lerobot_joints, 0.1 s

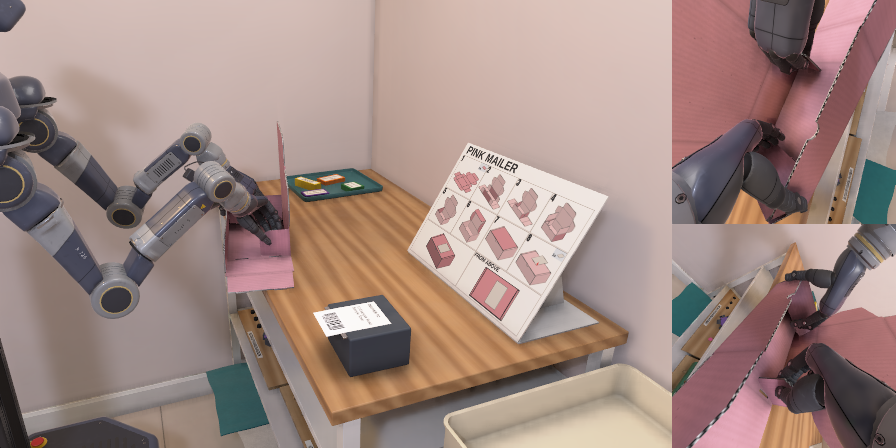R joints -11 32 3 95 21 -85 -71, 569 -73 897, 50 -15 -85, 27 96 -1, 0, tips 15 42 123, 22 54 126, 5 53 125, -13 51 121, -28 49 109. L joints 8 41 -30 94 13 -96 -14, 546 110 896, 6 30 -95, -82 56 12, 88, tips 16 5 124, 21 -98 125, 4 -99 126, -12 -100 121, -28 -98 106. Torso joints 530. Base. Camera 300 -1234 1419, 33 86 -38, 93 -36 0
{"right_j1.pos": -10.7, "right_j2.pos": 32.2, "right_j3.pos": 3.1, "right_j4.pos": 94.8, "right_j5.pos": 21.0, "right_j6.pos": -85.3, "right_j7.pos": -71.4, "right_grip.pos": 0, "right_thumb_x.pos": 14.8, "right_thumb_y.pos": 42.1, "right_thumb_z.pos": 123.4, "right_index_x.pos": 21.5, "right_index_y.pos": 54.0, "right_index_z.pos": 126.0, "right_middle_x.pos": 5.2, "right_middle_y.pos": 52.7, "right_middle_z.pos": 124.5, "right_ring_x.pos": -12.5, "right_ring_y.pos": 51.0, "right_ring_z.pos": 120.9, "right_little_x.pos": -27.7, "right_little_y.pos": 49.4, "right_little_z.pos": 109.3, "left_j1.pos": 8.4, "left_j2.pos": 40.8, "left_j3.pos": -30.1, "left_j4.pos": 94.1, "left_j5.pos": 13.1, "left_j6.pos": -96.0, "left_j7.pos": -14.0, "left_grip.pos": 92, "left_thumb_x.pos": 15.7, "left_thumb_y.pos": 5.1, "left_thumb_z.pos": 124.2, "left_index_x.pos": 21.2, "left_index_y.pos": -98.2, "left_index_z.pos": 125.2, "left_middle_x.pos": 4.4, "left_middle_y.pos": -98.7, "left_middle_z.pos": 125.6, "left_ring_x.pos": -12.3, "left_ring_y.pos": -99.9, "left_ring_z.pos": 121.1, "left_little_x.pos": -27.7, "left_little_y.pos": -97.6, "left_little_z.pos": 105.8, "t1.pos": 529.8, "forward.pos": 0.0, "left.pos": 0.0, "turn_left.pos": 0.0}

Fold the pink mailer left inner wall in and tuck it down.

{"right_j1.pos": -10.7, "right_j2.pos": 31.7, "right_j3.pos": 3.1, "right_j4.pos": 93.5, "right_j5.pos": 21.2, "right_j6.pos": -85.4, "right_j7.pos": -71.6, "right_grip.pos": 0, "right_thumb_x.pos": 21.7, "right_thumb_y.pos": 80.7, "right_thumb_z.pos": 99.5, "right_index_x.pos": 18.5, "right_index_y.pos": 29.4, "right_index_z.pos": 113.7, "right_middle_x.pos": 5.0, "right_middle_y.pos": 41.4, "right_middle_z.pos": 119.2, "right_ring_x.pos": -11.7, "right_ring_y.pos": 45.6, "right_ring_z.pos": 119.2, "right_little_x.pos": -27.7, "right_little_y.pos": 49.3, "right_little_z.pos": 109.4, "left_j1.pos": 6.1, "left_j2.pos": 44.5, "left_j3.pos": -29.3, "left_j4.pos": 88.1, "left_j5.pos": 12.1, "left_j6.pos": -100.3, "left_j7.pos": -9.5, "left_grip.pos": 90, "left_thumb_x.pos": 14.9, "left_thumb_y.pos": 3.3, "left_thumb_z.pos": 125.0, "left_index_x.pos": 21.3, "left_index_y.pos": -98.2, "left_index_z.pos": 125.1, "left_middle_x.pos": 4.4, "left_middle_y.pos": -98.9, "left_middle_z.pos": 125.6, "left_ring_x.pos": -12.4, "left_ring_y.pos": -99.3, "left_ring_z.pos": 121.2, "left_little_x.pos": -28.0, "left_little_y.pos": -99.1, "left_little_z.pos": 105.6, "t1.pos": 529.1, "forward.pos": 0.0, "left.pos": 0.0, "turn_left.pos": 0.0}
